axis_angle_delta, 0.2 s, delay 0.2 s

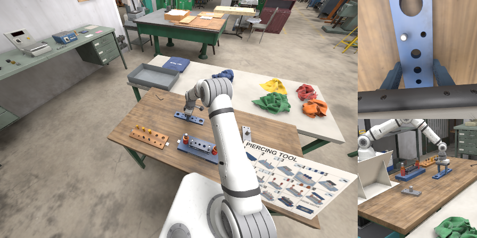R 578 365 16, -1 -1 -100, -100 -7 1, 56. Base. Camera -8 182 766, 56 26 -78, 42 -91 0

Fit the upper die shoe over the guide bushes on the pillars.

position: -0.5 -0.5 2.9; rotation: 0.52 -0.83 0.18 0.1; gripper: 4.6
base: 0.0 0.0 0.0
